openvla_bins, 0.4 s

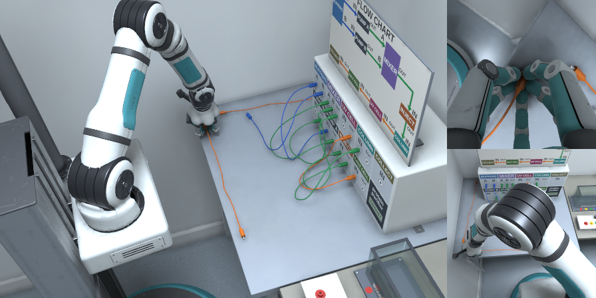R -65 -79 1689, 1 43 90, 100 3 -3, 14, tips 0 -15 144, 16 -5 145, 8 11 143, -9 13 144, -14 -5 145. Camera 1170, -10 -69 -72

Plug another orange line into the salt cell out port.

128 128 126 152 122 131 0 128 129 127 127 128 127 127 127 128 129 127 128 129 128 127
